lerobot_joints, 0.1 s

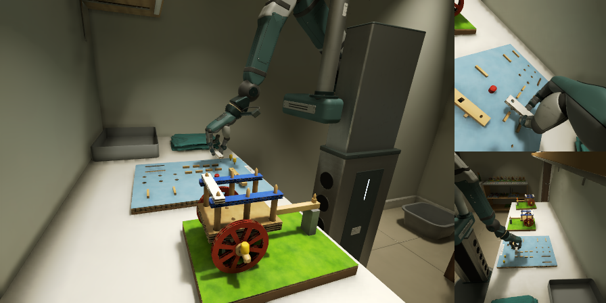R joints -88 41 124 -22 0, 60 495 84, 0 0 -100, 3 100 0, 4, tips 15 33 124, 16 59 126, 6 44 67. Torso joints 708. Base. Camera -658 743 326, 89 -35 -30, -36 -93 5
{"j1.pos": -88.3, "j2.pos": 40.7, "j3.pos": 123.7, "j4.pos": -21.5, "j5.pos": -0.2, "grip.pos": 4, "thumb_x.pos": 15.4, "thumb_y.pos": 32.7, "thumb_z.pos": 123.9, "index_x.pos": 15.7, "index_y.pos": 59.1, "index_z.pos": 125.9, "middle_x.pos": 6.4, "middle_y.pos": 43.6, "middle_z.pos": 66.5, "t1.pos": 707.9, "forward.pos": 0.0, "left.pos": 0.0, "turn_left.pos": 0.0}

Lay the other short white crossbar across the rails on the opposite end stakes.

{"j1.pos": -89.3, "j2.pos": 33.6, "j3.pos": 123.2, "j4.pos": -13.8, "j5.pos": -0.2, "grip.pos": 0, "thumb_x.pos": 15.9, "thumb_y.pos": 40.6, "thumb_z.pos": 121.7, "index_x.pos": 16.9, "index_y.pos": 50.8, "index_z.pos": 123.5, "middle_x.pos": 6.4, "middle_y.pos": 43.6, "middle_z.pos": 63.5, "t1.pos": 707.9, "forward.pos": 0.0, "left.pos": 0.0, "turn_left.pos": 0.0}
